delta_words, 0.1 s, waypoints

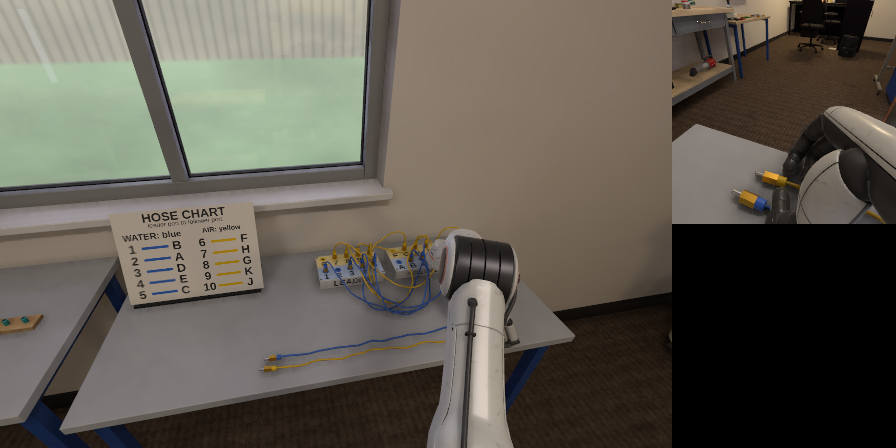R 491 772 584, 51 85 13, 24 0 -97, 10, tips 24 45 155, 25 90 156, 9 62 105, -14 57 94, -30 56 85. Base. Camera 775, 0 56 83, 100 0 0

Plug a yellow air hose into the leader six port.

R right 2 up 1 tipaway 0 close 1t500500500i500500500m500500500r500500499l500500500 B500500500
